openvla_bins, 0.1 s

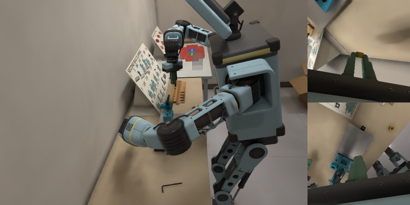R 110 -119 1291, 6 88 46, 83 -31 47, 0. L -110 161 1201, 2 22 97, -75 65 -13, 17. Base. Camera 851, -11 -85 -52

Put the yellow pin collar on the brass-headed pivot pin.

130 140 113 126 104 118 0 138 113 127 113 136 105 0 128 128 128
